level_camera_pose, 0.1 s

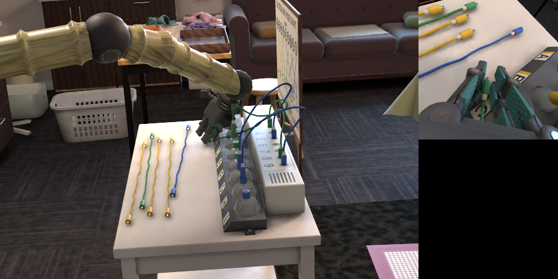R -47 682 1995, -42 76 49, 75 0 66, 18. Base. Camera 1515, -2 33 94, 100 6 0
R488670749458576549575500566018 B500500500

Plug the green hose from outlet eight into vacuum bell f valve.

R487672748458576549575500566018
